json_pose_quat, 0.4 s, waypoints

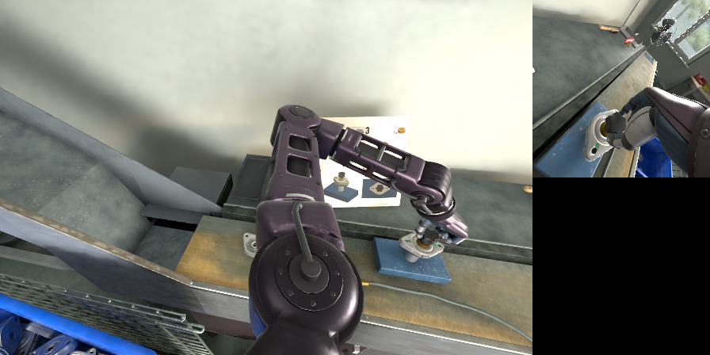R -210 -478 129, 0 0 -100, -98 -20 0, 19, tips 13 17 105, 13 61 105, 6 37 61, -8 34 55, -18 33 50. Base. Head -72 42. Camera 75 -83 577, 23 -70 -67, -95 -31 0
{"arm": {"position": [-0.210, -0.478, 0.129], "rotation": [0.001, 0.774, -0.634, -0.001], "gripper": 0.019, "thumb": [0.013, 0.017, 0.105], "index": [0.013, 0.061, 0.105], "middle": [0.006, 0.037, 0.061], "ring": [-0.008, 0.034, 0.055], "little": [-0.018, 0.033, 0.050]}, "base": [0.000, 0.000, 0.000], "head": [-1.255, 0.733]}

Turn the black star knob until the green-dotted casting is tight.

{"arm": {"position": [-0.211, -0.479, 0.129], "rotation": [-0.003, 0.657, -0.754, 0.001], "gripper": 0.003, "thumb": [0.017, 0.051, 0.091], "index": [0.018, 0.028, 0.091], "middle": [0.006, 0.037, 0.057], "ring": [-0.008, 0.034, 0.052], "little": [-0.017, 0.034, 0.047]}, "head": [-1.239, 0.730]}
